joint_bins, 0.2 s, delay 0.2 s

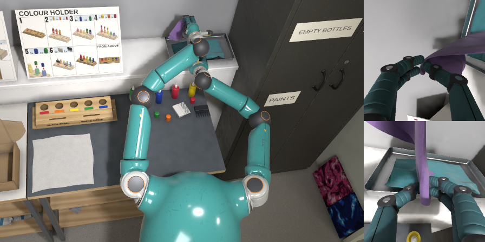R joints 123 40 -58 85 32 -77 139, 755 5 197, 91 9 -41, 20 -95 23, 9, tips 0 -13 146, 12 13 147, -12 14 146. L joints 154 37 -84 53 -128 74 -117, 791 64 376, 92 20 -33, -32 -7 -94, 0, tips 0 6 144, 12 -8 146, -12 -14 146. Torso joints 270. Base. Camera -498 188 1526, 55 -8 -83, 2 -99 11

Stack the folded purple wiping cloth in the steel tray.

128 128 128 128 128 128 128 0 128 130 128 128 126 128 128 126 128 128 128 128 128 128 128 128 0 128 128 128 128 128 128 128 128 128 128 128 128 128
